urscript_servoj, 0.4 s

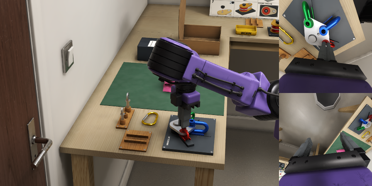R joints 150 37 73 110 101 117 -152, 345 -99 352, 0 0 -100, 0 100 0, 94. L joints 150 59 21 127 -54 -76 163, 402 287 69, 0 0 -100, -100 -8 0, 4. Torso joints 759. Camera -700 1032 839, 79 -42 -45, -47 -88 0
servoj([2.6214, 0.6451, 1.2670, 1.9134, 1.7666, 2.0499, -2.6496]) # right
rq_move(0) # right
servoj([2.6130, 1.0303, 0.3596, 2.2118, -0.9385, -1.3254, 2.8376]) # left
rq_move(245) # left
set_torso([0.759])

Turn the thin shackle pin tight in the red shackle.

servoj([2.6199, 0.6463, 1.2671, 1.9167, 1.7668, 2.0467, -2.6464]) # right
servoj([2.5295, 1.1169, 0.4649, 2.2139, -0.9732, -1.4256, 2.1852]) # left
rq_move(255) # left
set_torso([0.760])
